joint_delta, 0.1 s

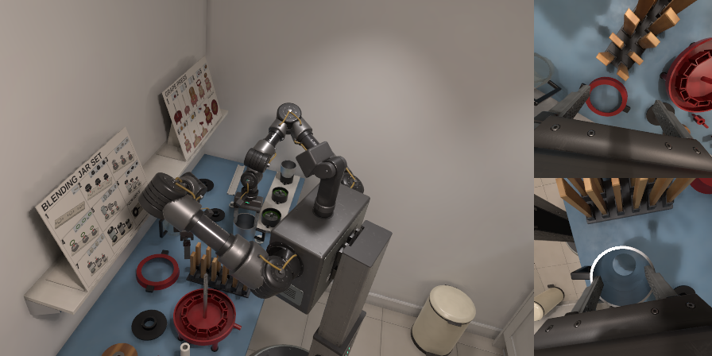R joints 112 21 -113 127 -56 9 -98, 399 -104 171, -6 16 -99, 92 39 0, 73. L joints 123 18 -128 114 -53 18 -133, 480 161 201, 0 0 -100, -71 71 0, 110. Torso joints 783. Base. Camera -281 976 1364, 39 -70 -60, -83 -55 10

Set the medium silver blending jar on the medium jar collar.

R539602478542488503577537 L499500500501500498500500 T501 B500500500
